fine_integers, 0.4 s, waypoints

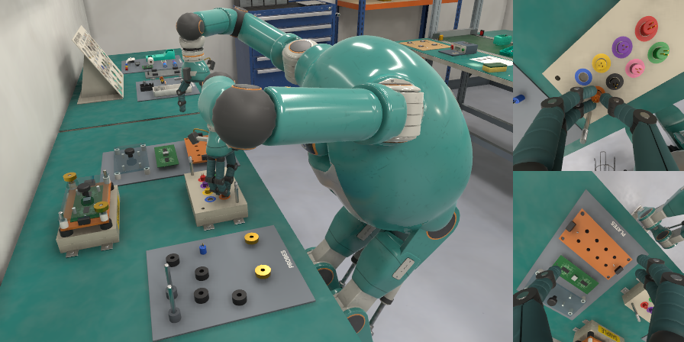R 389 -293 940, 0 0 -100, -71 71 0, 110, tips 0 -64 146, 12 63 147, -12 63 147. L 389 42 858, 4 5 -100, -64 -77 -6, 4, tips 0 10 145, 12 -10 146, -12 -10 146. Base. Camera 520 891 1347, -21 -86 -46, -96 26 -5
38947,-29251,94008,12031,-28999,35,10961,0,-6396,14560,1151,6275,14696,-1152,6275,14696,38901,4171,85830,-29000,10472,-340,375,0,1047,14507,1152,-1048,14615,-1152,-1028,14635,0,0,0

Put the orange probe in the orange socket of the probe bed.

38941,-29251,94052,11810,-29018,-40,10973,0,-6385,14584,1151,6299,14700,-1152,6299,14700,38855,4188,85323,-28961,10484,-266,744,0,1292,14536,1151,-1256,14623,-1152,-1254,14654,-6,-28,0
